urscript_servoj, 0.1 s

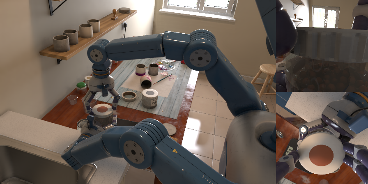R joints 143 -12 66 10 -75 -33, 625 -126 294, 1 0 -100, 79 62 1, 72, tips 0 -47 146, 12 42 146, -12 43 147. L joints 112 -19 64 107 -82 -44, 631 -168 230, 0 -100 0, -100 0 0, 34, tips 0 40 144, 12 -10 145, -12 -12 146. Torso joints 640. Camera 293 522 832, 24 -81 -53, -95 -32 5
servoj([2.4950, -0.2046, 1.1451, 0.1687, -1.3172, -0.5784]) # right
rq_move(109) # right
set_thumb([0.000, -0.047, 0.146]) # right
set_index([0.012, 0.042, 0.146]) # right
set_middle([-0.012, 0.043, 0.147]) # right
servoj([1.9524, -0.3308, 1.1134, 1.8695, -1.4296, -0.7731]) # left
rq_move(187) # left
set_thumb([0.000, 0.040, 0.144]) # left
set_index([0.012, -0.010, 0.145]) # left
set_middle([-0.012, -0.012, 0.146]) # left
set_torso([0.640])

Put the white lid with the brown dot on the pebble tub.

servoj([2.4824, -0.2069, 1.1247, 0.1575, -1.3412, -0.6917]) # right
rq_move(139) # right
set_thumb([0.000, -0.022, 0.142]) # right
set_index([0.012, 0.024, 0.144]) # right
set_middle([-0.012, 0.023, 0.144]) # right
servoj([1.9566, -0.3319, 1.1200, 1.8719, -1.4290, -0.7788]) # left
rq_move(216) # left
set_thumb([0.000, 0.019, 0.142]) # left
set_index([0.012, 0.009, 0.138]) # left
set_middle([-0.012, 0.009, 0.138]) # left
